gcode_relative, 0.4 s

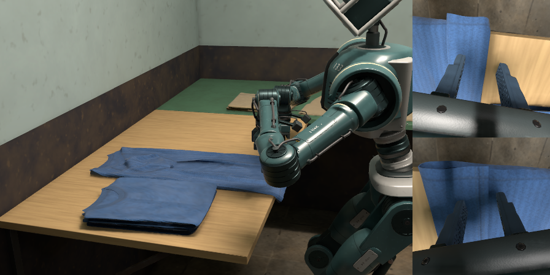R 301 -86 846, 2 5 -100, -25 97 5, 40. L 310 148 900, 0 -9 -100, 20 97 -9, 43. Base. Camera 118 1576 1489, 24 -91 -33, -97 -25 -3

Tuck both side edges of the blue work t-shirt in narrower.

T1 G91 G1 X-2.3 Y5.2 Z-8.4 A-0.2 B0.9 C-10.0 S39.7
T2 G91 G1 X-1.7 Y5.6 Z-1.6 A0.1 B0.8 C10.1 S39.7
